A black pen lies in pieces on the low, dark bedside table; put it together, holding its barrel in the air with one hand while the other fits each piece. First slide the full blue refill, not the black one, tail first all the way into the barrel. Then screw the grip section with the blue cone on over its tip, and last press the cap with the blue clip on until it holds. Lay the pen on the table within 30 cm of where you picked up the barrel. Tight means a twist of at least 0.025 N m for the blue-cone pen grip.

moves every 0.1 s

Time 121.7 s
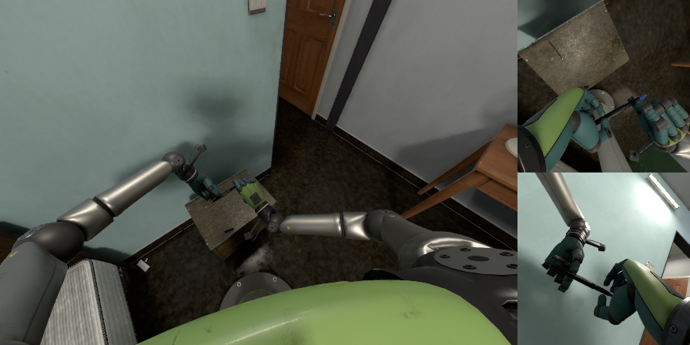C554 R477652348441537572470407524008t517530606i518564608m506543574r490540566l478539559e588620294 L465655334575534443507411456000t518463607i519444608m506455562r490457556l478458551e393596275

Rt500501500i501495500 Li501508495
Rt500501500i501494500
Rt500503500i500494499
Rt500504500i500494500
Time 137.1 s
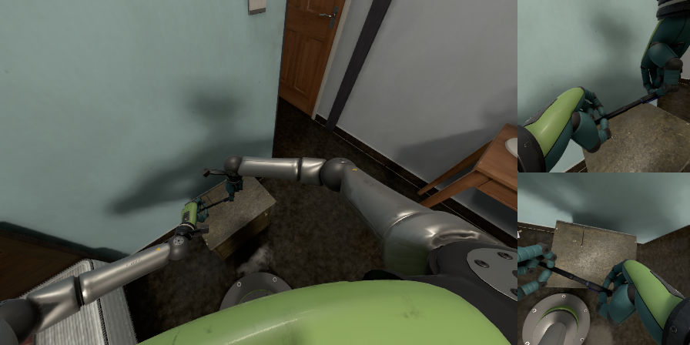C554 R471674342499585447482552584002t517534606i518557607m506545562r490543556l478542551e556600323 L443679334532581550540537416000t518463606i519443608m506455562r490457556l478458551e382607241

R497501499
hold
hold
hold
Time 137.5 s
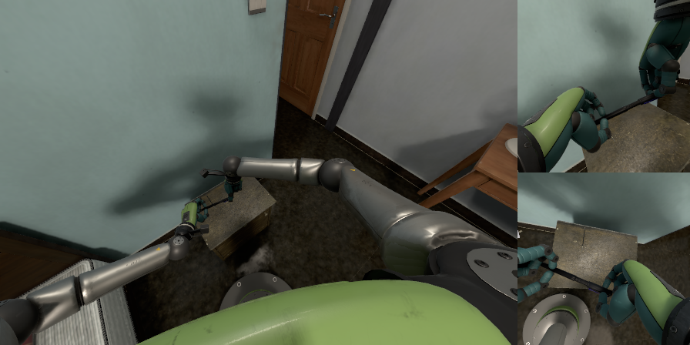C554 R470675342499585447482552584002t517534606i518557607m506545562r490543556l478542551e555600323 L443679334532581550540537416000t518463607i519443608m506455562r490457556l478458551e382607241

R498505500499500502500t502510495i502492496m500500501 L500501500498500504500t502490495i502511493m500500501
R496510499498500505500t502512494i502490495 L500502500497500508500t502488494i502512492
R494515498497500509500t502513493i502489494 L500502500496500510500
R492516497497500512500t502514492e505510493 L501503500496500512500t503484490i499513491
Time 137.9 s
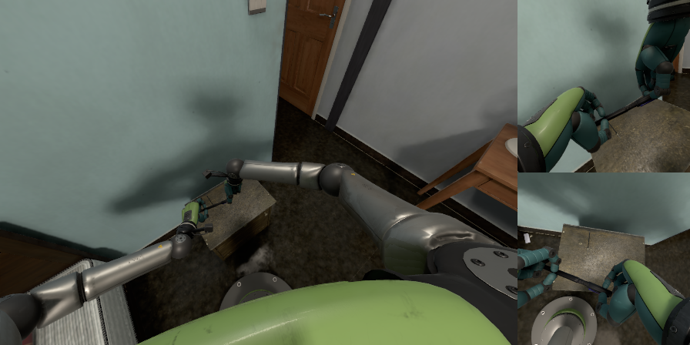C554 R468678341493583445478552582002t517534607i519557607m506545563r490543556l478542551e555603321 L442680333523585547536537414000t517465608i519445606m506455563r490457556l478458551e382607243

R493515497497501511500t502516491i502489494 L501503501496500511500t503485491i502509495
R494512498497501509500t502514492i502490495 L501502501497500509500i502508497
R496506499498500506500 L500501500498500505500
Lt501491494i498506498
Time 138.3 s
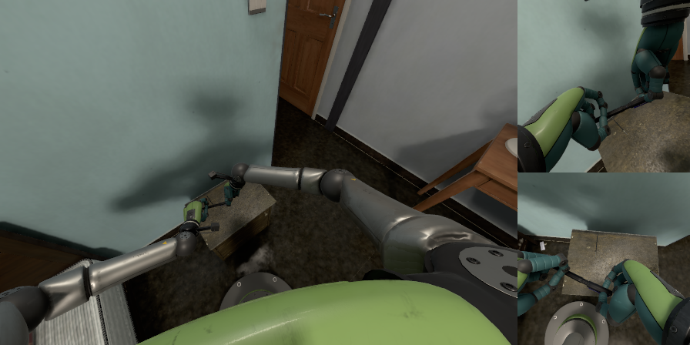C554 R465683340482579442471553580001t517535607i519556606m506545563r490543556l478542551e557606318 L442681333512590543531537413000t518458605i523449605m506455563r490457556l478458551e383607246

Lt501491495
hold
L500499500
L500497499t502491495i497506498
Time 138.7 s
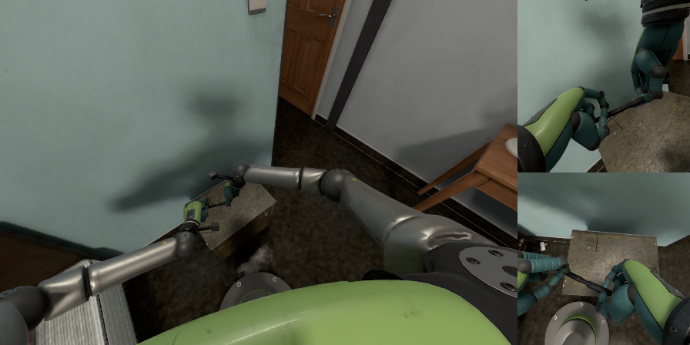C554 R465683340482579442471552580001t518535607i519556607m506545563r490543556l478542551e557606318 L442681333512590542531537413000t518458605i524450605m506455563r490457556l478458551e383607246

L499495498
Lt502490494
Lt502487492i498509495
Lt503484490i499512493
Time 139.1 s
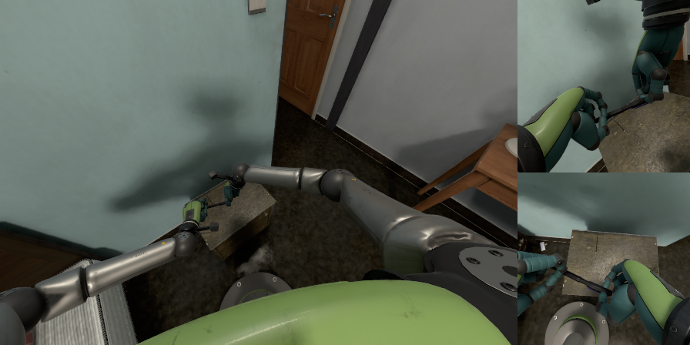C554 R465683340482579442471552580001t517535607i519556607m506545563r490543556l478542551e557606318 L442680333512590542531537413000t516458605i521450606m506455563r490457556l478458551e383607245

Lt504482487i500515489
Lt505479485i503519486
Lt507477482i505521483
Lt506478482i505520483m500500499
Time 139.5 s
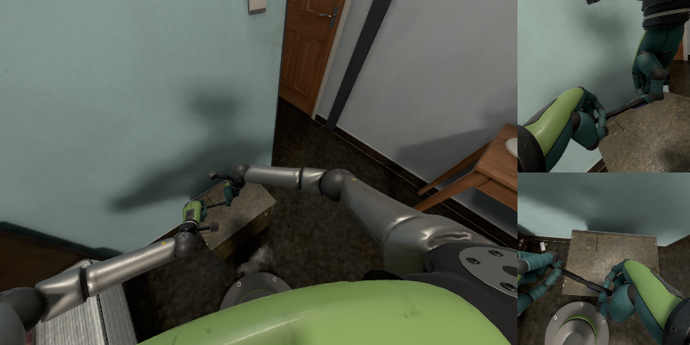C554 R465683340482579442471552580001t517535607i519556607m506545563r490543556l478542551e557606318 L442680333512590542531537413000t515457606i520450607m506455563r490457556l478458551e383607245

Lt504486490i503513490m500499497r499499498l500499498
Lt504490492i503509493
Lt503493495i501506495m500499497r500499498
Lt503495496i502503497m500499498r500499498l500499498
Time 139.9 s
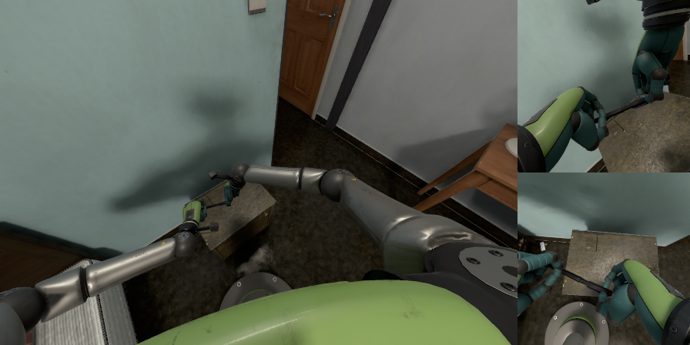C554 R465683340482579442471552580001t517535607i519556607m506545563r490543556l478542551e557606318 L442680333512590542531537413000t516458605i521450607m506454560r490456554l478457549e383607245

Lt502500499i501499500
Lt501501500i499498501m500501503r500500502l501501502
Li499498501m500501504r500501501l500501501
L499499501500501501500t500505500i499495501m500502506r500502505l501502504
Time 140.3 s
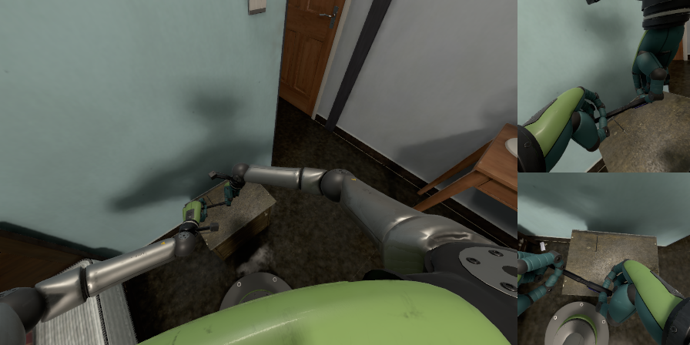C554 R465683340482579442471552580001t517535607i519556607m506545563r490543556l478542551e557606318 L442680333512590542531537413000t516460606i521447607m506455562r490457555l477458549e383607245

L498499502500502501500t500512501i498488501m500502508r500503508l501503505
L497499502500503501500t500515500i498484501m500503509r500502506l501502506
L497499502i497488500m500501508r500501508
Ri502491496 L498499501500501501500t500505500i498495500m500499505l500501503
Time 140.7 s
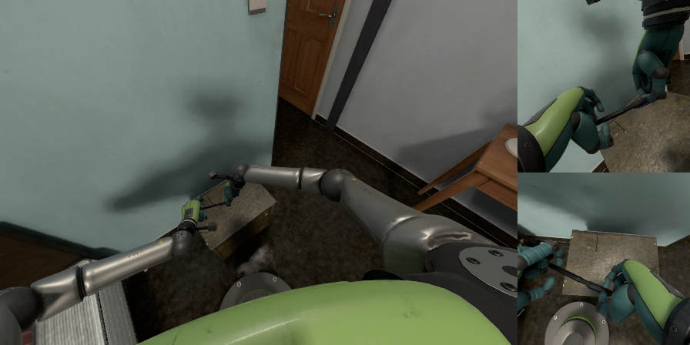C554 R465683340482579442471552580001t517535607i519556607m506545563r490543556l478542551e557606318 L441679333512590542528538412013t516473606i519433608m506458571r490460562l478460555e382605246

Lm500499503l500500502
Lt501499501
Ll501500502
Li500501500
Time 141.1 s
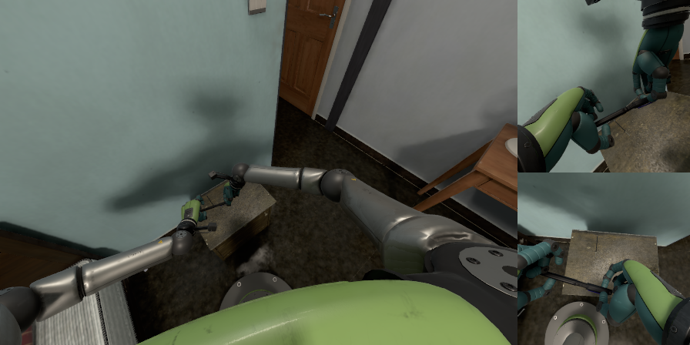C554 R465683340482579442471552580000t517536606i521556607m506545563r490543556l478542551e557606318 L441679334512590542527538412015t517474607i517432608m506457574r490460566l479460558e381605246

hold
Lt500499500i500501500l500500501
hold
hold
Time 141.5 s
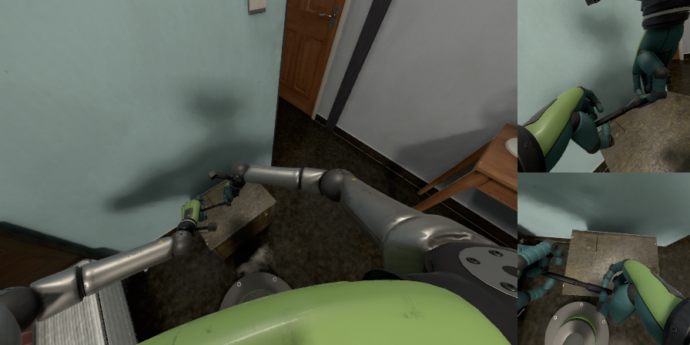C554 R465683340482579442471552580000t517536606i521556607m506545563r490543556l478542551e557606318 L441679334512590542527538412014t517473607i517433608m506457574r490460566l479461559e381605246

Rt504512493i500490494
hold
hold
hold
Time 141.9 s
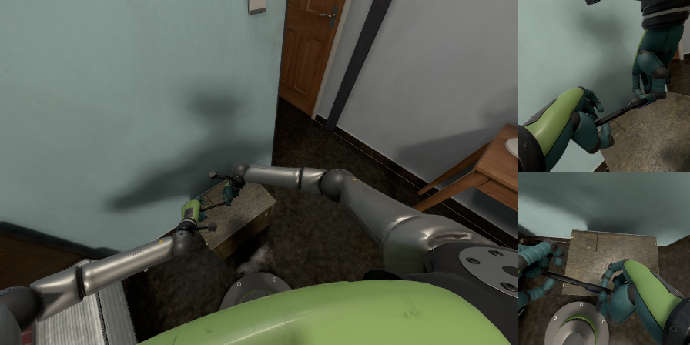C554 R465683340482579442471552580001t518535606i522556607m506545563r490543556l478542551e557606318 L441679334512590542527538412013t517473607i517433608m506457574r490460566l479461559e381605246

hold
hold
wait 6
Rt504513493i498489493
hold
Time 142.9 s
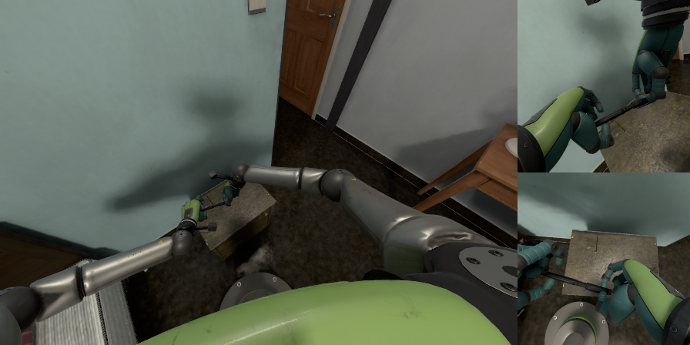C554 R465683340482579442471552580001t518535606i522556607m506545563r490543556l478542551e557606318 L441679334512590542527538412013t517473607i517433608m506457574r490460566l479461559e381605246

hold
hold
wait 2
L500500499499498502500
L501500498499496504500
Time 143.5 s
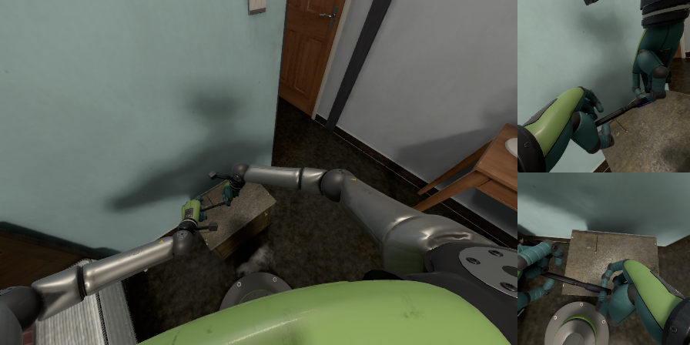C554 R465683340482579442471552580001t518535606i523556607m506545563r490543556l478542551e557606318 L441679333509591541528538412013t517473607i517433608m506457574r490460566l479461559e382605246

Rt504513494 L501499497498493506500
L500499496497491508500
L501499496498492507500
L501499497498494505500
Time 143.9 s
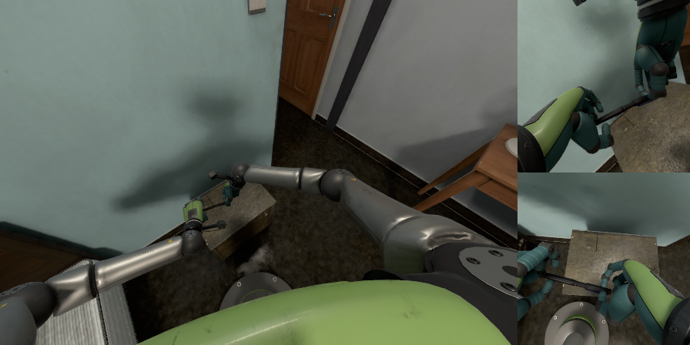C554 R465683340482579442471552580000t519536607i523556608m506545563r490543556l478542551e557606318 L440679332495592539534538414013t517473607i517433608m506457574r490460566l479461559e385608248

L501500498
L500500499500499501500
hold
hold
Lt500498500i500503500
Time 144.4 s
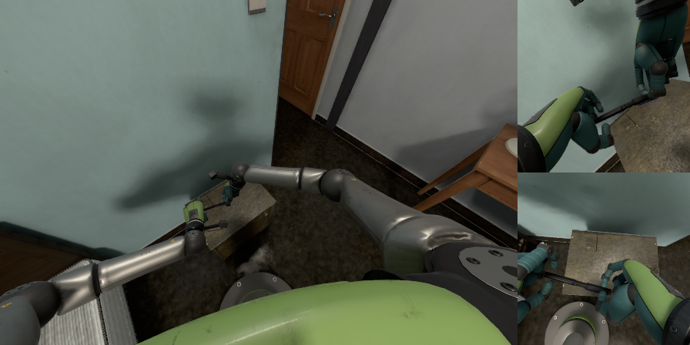C554 R465683340482579442471552580000t519536607i523556608m506545563r490543556l478542551e557606318 L440679331493592538535538415013t517473607i517433608m506457574r490460566l479461559e386609248

L500499500t500496500i500505500
Li500505500
Lt500496500i501505500
Li501505500
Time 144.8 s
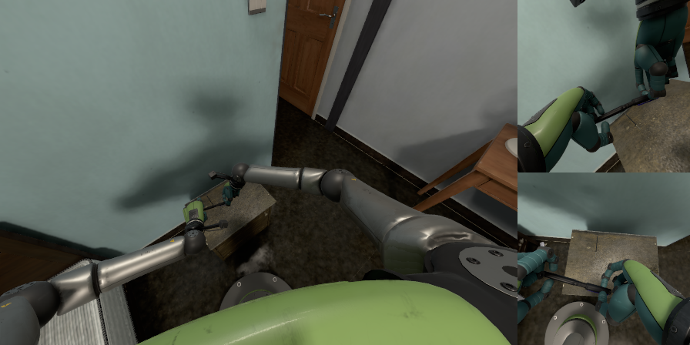C554 R465683340482579442471552580000t519536607i523556608m506545563r490543556l478542551e557606318 L440679331493592538535538415006t517469607i518439608m506457574r490460566l479461559e386609248

Li501505500
Lt500498500i500505500
Lt500497500i500505500
Lt500496500i500505500
Lt501499498i501503498
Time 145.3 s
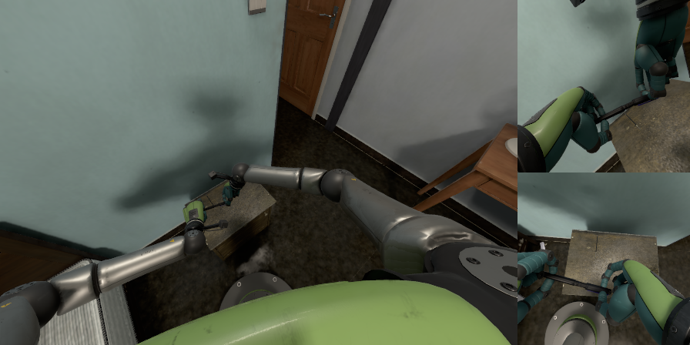C554 R465683340482579442471552580000t519536607i523556608m506545563r490543556l478542551e557606318 L440678331493592538535538415001t517466607i518444609m506457574r490460566l479461559e386609248

Lt501494495i502507494m500500497r500500498l500500498
Lt502488492i503512491r500500497
Lt501487493m500500497l501500497
Lt501486493i502512493m500500497r500500497
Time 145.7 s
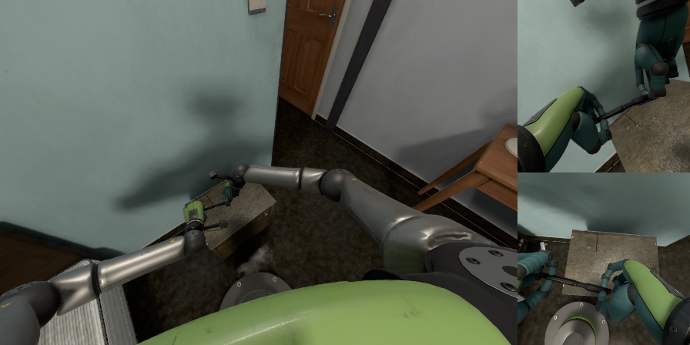C554 R465683340482579442471552580000t519536607i523556608m506545563r490543556l478542551e557606318 L440679331493592538535538415000t518465605i519446607m507457571r490460563l479461557e386609248

Lt501487494m500500497r500500497l501499498
Lm500500497l500500498
Li502512493m500500497r500500497l500500498
hold
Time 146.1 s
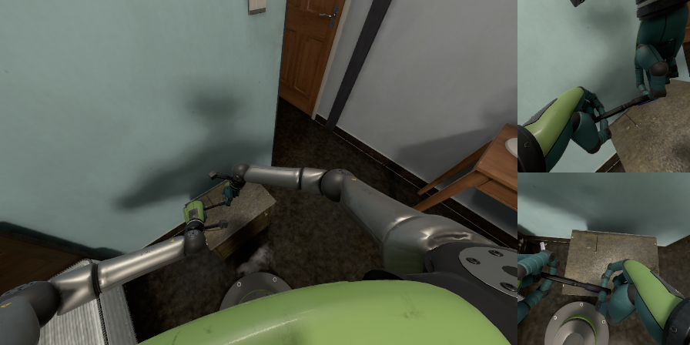C554 R465683340482579442471552580000t519536607i523556608m506545563r490543556l478542551e557606318 L440678331493592538535538415000t518464605i520446607m507456567r490460561l479460554e386609248

Lm500500497r500499497l500499498
hold
hold
Lm500499498r500499498l500499498
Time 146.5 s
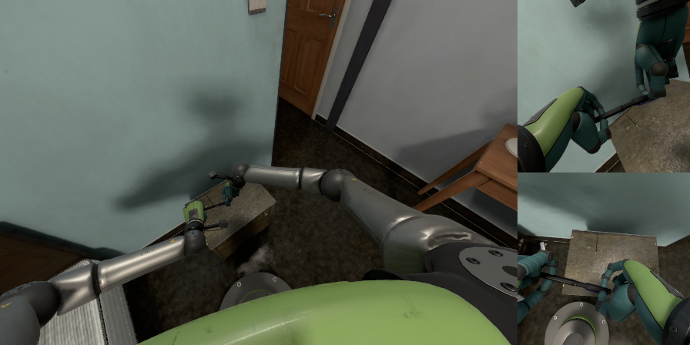C554 R465683340482579442471552580000t519536607i523556608m506545563r490543556l478542551e557606318 L440678331493592538535538415000t518464605i519446607m507456564r490459558l479459553e386609248

hold
hold
Lr499499499
hold
hold
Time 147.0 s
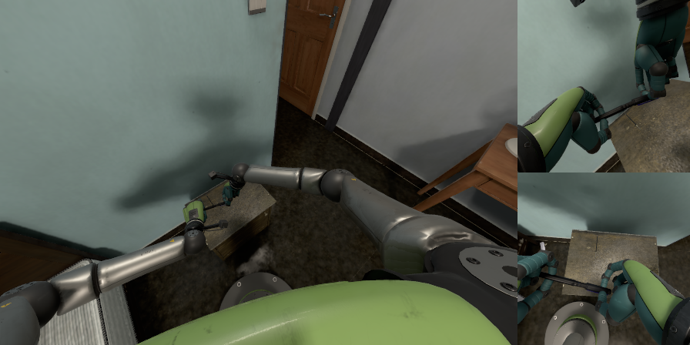C554 R465683340482579442471552580000t519536607i523556608m506545563r490543556l478542551e557606318 L440679331493592538535538415000t518464605i519446607m507455562r490458556l478458551e386609248

hold
hold
hold
hold
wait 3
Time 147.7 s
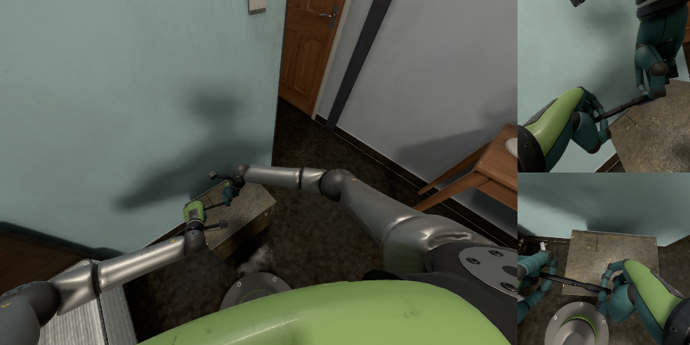C554 R465683340482579442471552580000t519536607i523556608m506545563r490543556l478542551e557606318 L440679331493592538535538415000t518464605i519446607m507455562r490458556l478458551e386609248

hold
hold
hold
hold
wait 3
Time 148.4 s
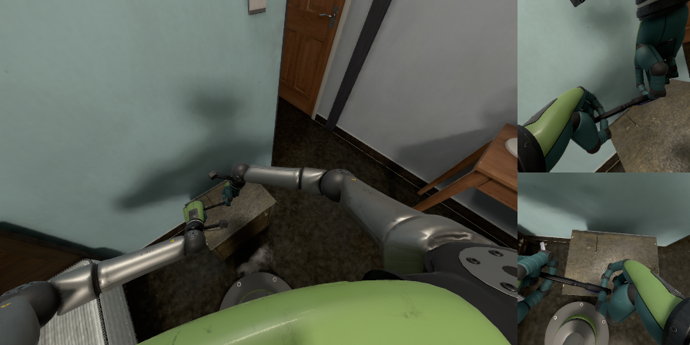C554 R465683340482579442471552580000t519536607i523556608m506545563r490543556l478542551e557606318 L440679331493592538535538415000t518464605i519446607m507455562r490458556l478458551e386609248

hold
hold
hold
hold
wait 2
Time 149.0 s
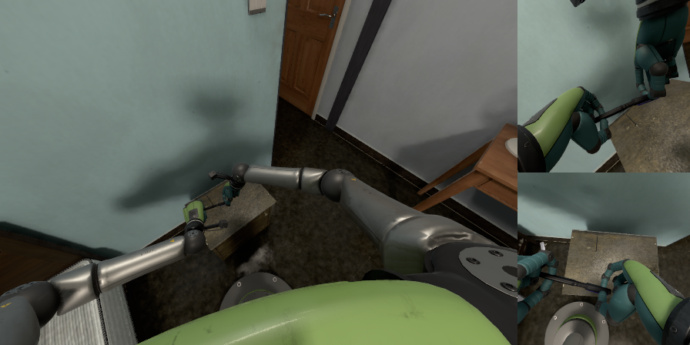C554 R465683340482579442471552580000t519536607i523556608m506545563r490543556l478542551e557606318 L440678331493592538535538415000t518464605i519446607m507455562r490458556l478458551e386609248

hold
hold
hold
hold
hold
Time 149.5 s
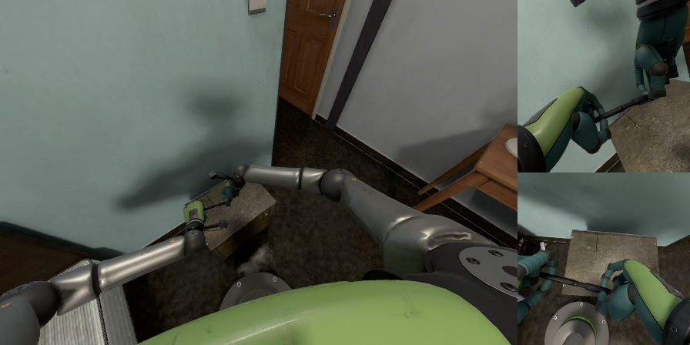C554 R465683340482579442471552580000t519536607i523556608m506545563r490543556l478542551e557606318 L440679331493592538535538415000t518464605i519446607m507455562r490458556l478458551e386609248

hold
hold
hold
hold
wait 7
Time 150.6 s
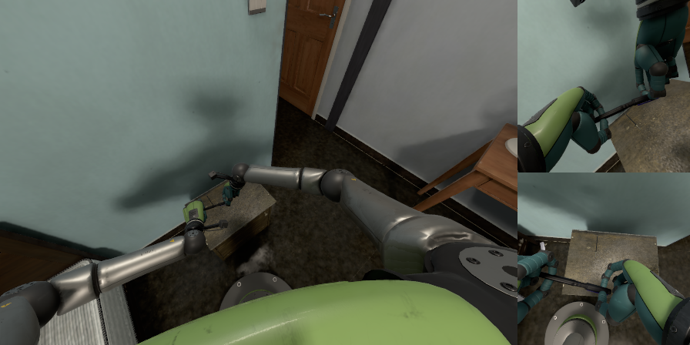C554 R465683340482579442471552580000t519536607i523556608m506545563r490543556l478542551e557606318 L440679331493592538535538415000t518464605i519446607m507455562r490458556l478458551e386609248

hold
hold
hold
hold
hold
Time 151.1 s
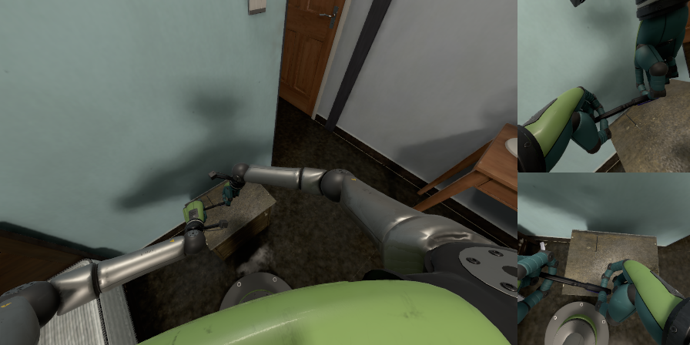C554 R465683340482579442471552580000t519536607i523556608m506545563r490543556l478542551e557606318 L440679331493592538535538415000t518464605i519446607m507455562r490458556l478458551e386609248

hold
Lt502489495i503513492r500499500
hold
hold
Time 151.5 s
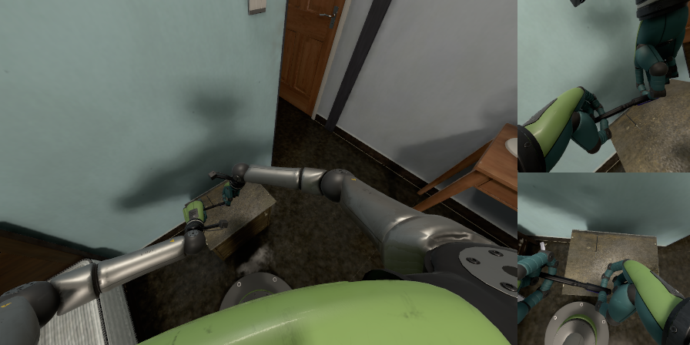C554 R465683340482579442471552580000t519536607i523556608m506545563r490543556l478542551e557606318 L440679331493592538535538415000t518464605i519446607m507455562r490457556l478458551e386609248

hold
hold
hold
hold
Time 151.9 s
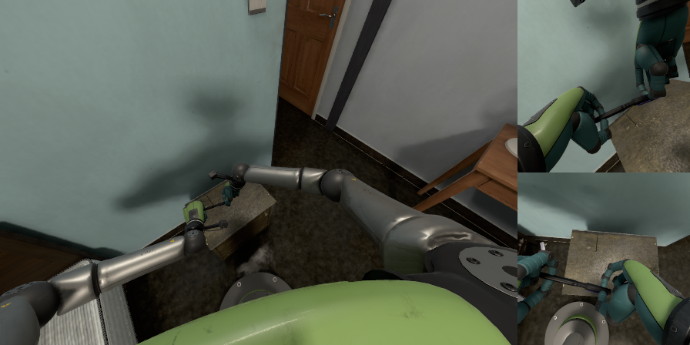C554 R465683340482579442471552580000t519536607i523556608m506545563r490543556l478542551e557606318 L440679331493592538535538415000t518464605i519446607m507455562r490457556l478458551e386609248

hold
hold
hold
hold
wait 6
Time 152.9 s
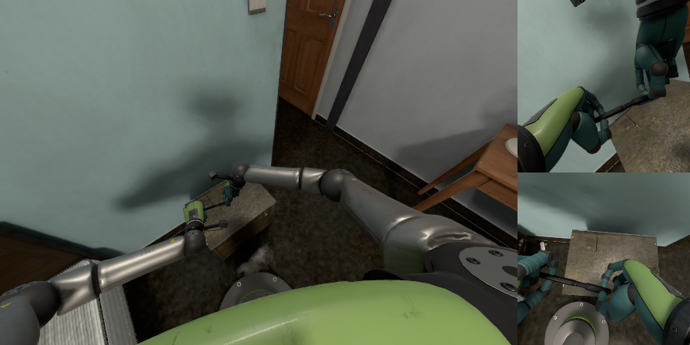C554 R465683340482579442471552580000t519536607i523556608m506545563r490543556l478542551e557606318 L440679331493592538535538415000t518464605i519447607m507455562r490457556l478458551e386609248

hold
hold
R500499500501500498500
R500498500502500496500 L500501500500500499500
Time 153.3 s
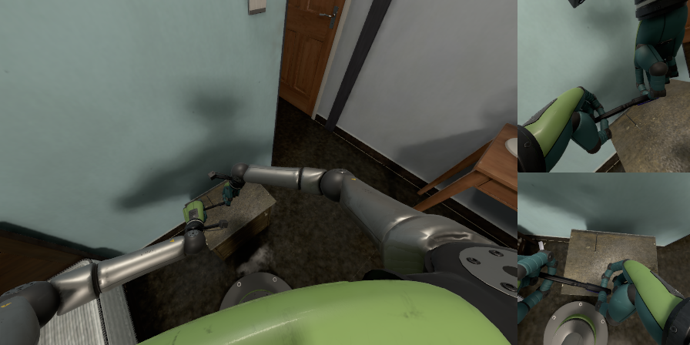C554 R465683340483580443472552581000t519536607i523556608m506545563r490543556l478542551e557606319 L440679331494592538535538415000t518464605i519447607m507455562r490457556l478458551e386609248

R500497500503499495500 L500502500501500498500
R500498500503499494500 L499502500502500497500
R499498499503500493500 L499502499502500496500
R498497499503500493500 L499502499502500496500
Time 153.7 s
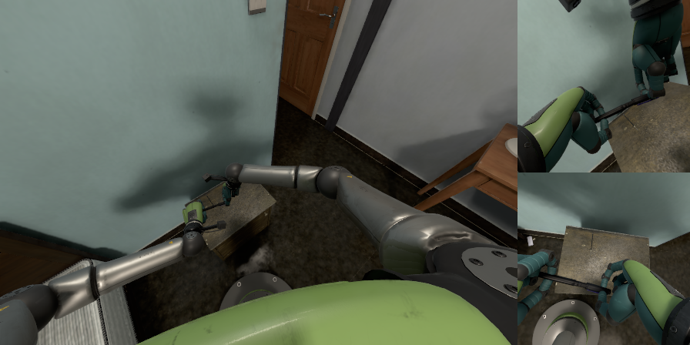C554 R465682340492584446477551583000t519536607i523556608m506545563r490543556l478542551e554604320 L440680331498591540538538416000t518464605i519447607m507455562r490457556l478458551e386609247

R497496499503500493500 L500503500502500496500e498499499
R496497499504500493500 L500503500502500496500
R496498498503499494500 L500503500502500496500
R496497498502499495500 L500503500502500496500
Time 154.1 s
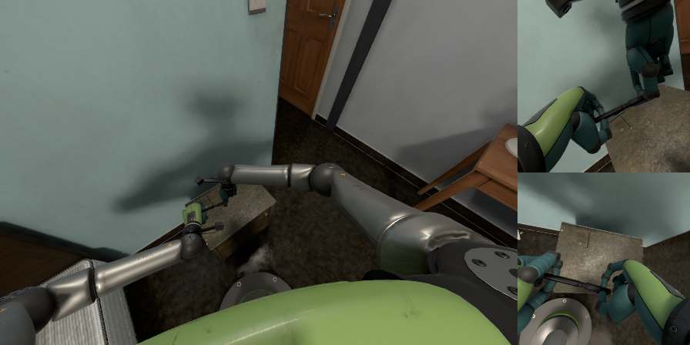C554 R464681340500587450481549585000t519536607i523556608m506545563r490543556l478542551e549603321 L440681331504590543540538417000t518464605i519447607m507455562r490457556l478458551e385609246

R497498499502500496500 L500503500502500496500
R496499498502500497500 L500502500502500496500
R496500497501500498500 L500501500
R497500498500500498500
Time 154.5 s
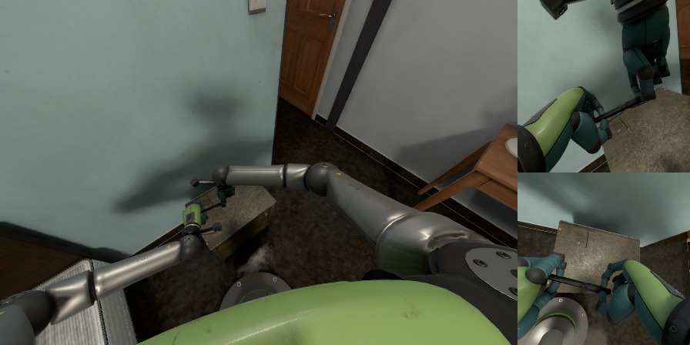C554 R462681339504588452483548586000t519536607i523556608m506545563r490543556l478542551e545602321 L440681331507589545542538418000t518464605i519447607m507455562r490457556l478458551e385610244

R498500499 L500500500500500499500
hold
Rt504515491i499486490 L501500500
Rt505517490i500484488
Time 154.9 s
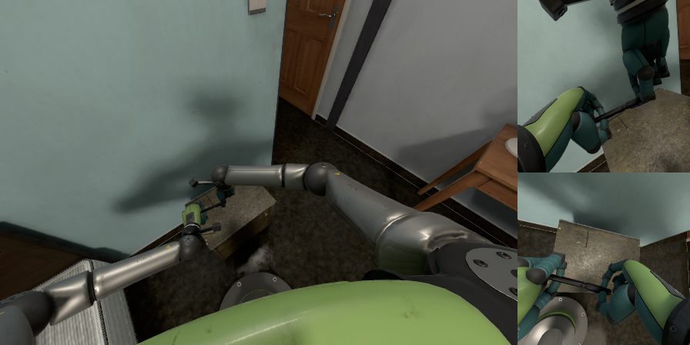C554 R462680339505588452483548586000t519536607i522556607m506545563r490543556l478542551e544602321 L440681331508589545542538418000t518464605i519447607m507455562r490457556l478458551e385610244

Rt505519488i501482487
Rt506521487
Rt505518489i503485490
Rt502508496i501493496
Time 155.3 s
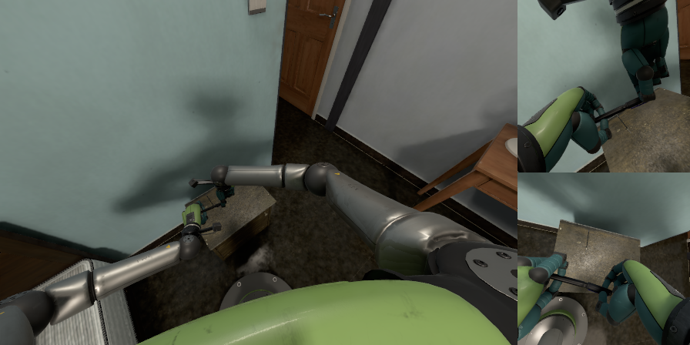C554 R462680339505588452483548586000t518536606i519557608m506545563r490543556l478542551e545602321 L440682331508589545542538418000t518464606i519446607m507455562r490457556l478458551e385610244

Rt500499500i499500500
Rt500498500i500501500
Rt501498500i500502500
Rt501498500i500503500
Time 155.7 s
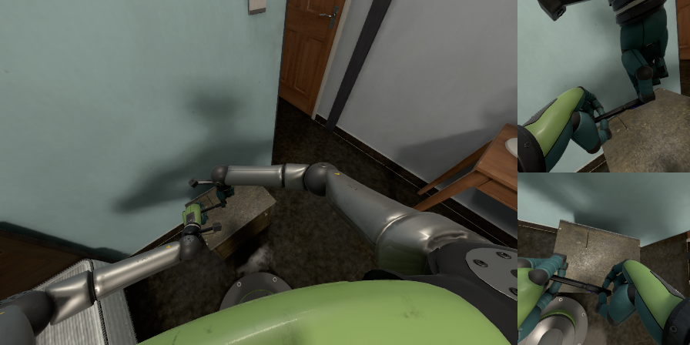C554 R462680339504588452483548586003t518533606i519558608m506545563r490543556l478542551e544602321 L441681331508589545542538418000t518464606i519447607m507455562r490457556l478458551e385610244

Rt500495501i499505499
Rt499496500i499505500m500499505r500499502l500499501
Rt499498500m500500506r500498506l500498505
Rm500500506r500498505l500498504 Lt500491496i502510493
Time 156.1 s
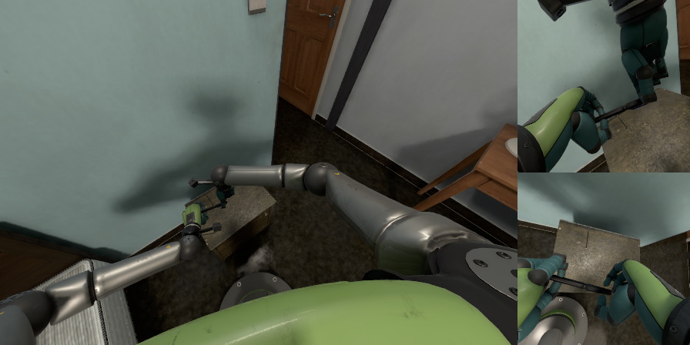C554 R462680339505588452483548586010t517529607i518563608m506545567r490542558l478541552e544602321 L441681331508589545542538418000t518464606i519447607m507455562r490457556l478458551e385610244

Ri500501500m500500506r500497505l501499506 Lt500496498i501506496m500499500
Rm500499505r500498503 Lt500496499
Rm500500502r500499503l501500504 Li501505497
R500500500500498502500m500500502l500500502 Lt501495498
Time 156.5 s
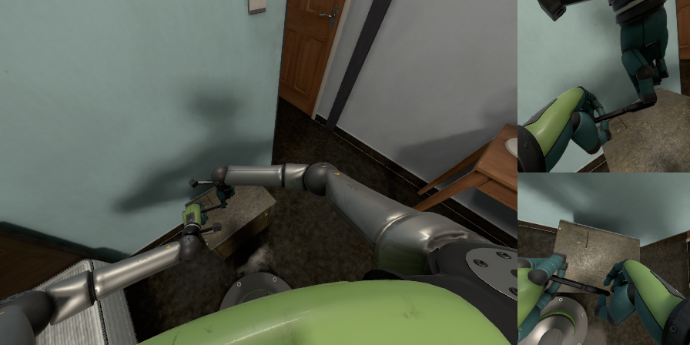C554 R462680339504588452483548586010t517529607i518564608m506544573r490539564l479539559e544602321 L441681331508589545542538418000t517466607i519447607m507455562r490457556l478458551e385610244

R499501500498494504500m500499501r500500502
R500502500497492505500m500499501r500501501
R500502500498492505500m500500501r500501501
R500502499498491506500r500501501
